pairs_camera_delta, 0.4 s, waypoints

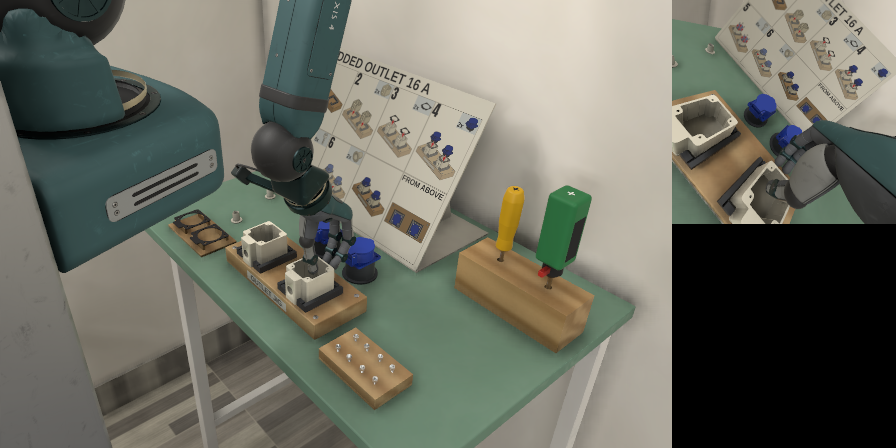R -21 58 906, -10 89 45, 68 -27 68, 20, tips 15 29 124, 21 65 125, 5 64 125. Base. Camera 608, 1 -84 -54

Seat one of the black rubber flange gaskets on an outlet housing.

position x=+0 y=-7 z=-4 grip=+3 thumb thumb_x=+0 thumb_y=-2 thumb_z=+0 index index_x=+0 index_y=+1 index_z=+0 middle middle_x=+0 middle_y=+2 middle_z=+1 | base forward=+0 left=+0 turn_left=+0.0
